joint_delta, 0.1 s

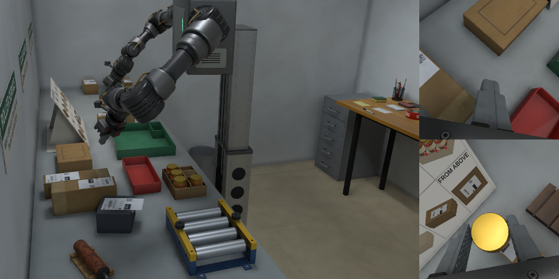R joints 35 81 -76 110 -19 -47 -57, 436 -579 998, 53 -33 -78, -52 -85 1, 46. L joints 51 38 -88 115 -36 -42 -98, 446 90 975, 36 -45 -81, -78 -62 0, 0. Torso joints 946. Base. Camera 423 1664 1570, -24 -91 -35, -97 24 4

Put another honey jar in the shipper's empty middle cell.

R494492497530545517399492
